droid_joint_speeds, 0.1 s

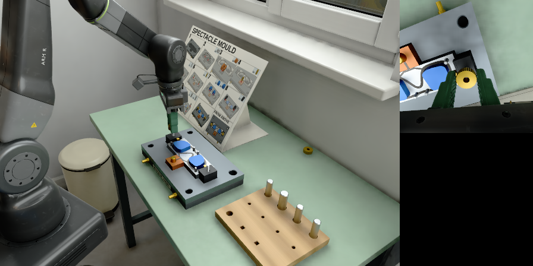R joints 5 30 100 0 49 -146, 469 -102 87, 0 0 -100, 63 78 0, 28. Torso joints 355. Camera -166 -630 611, 69 47 -56, 56 -83 0

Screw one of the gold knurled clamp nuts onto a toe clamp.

[0.00, 0.01, 0.02, 0.00, -0.03, 0.00, 1.00, 0.000]
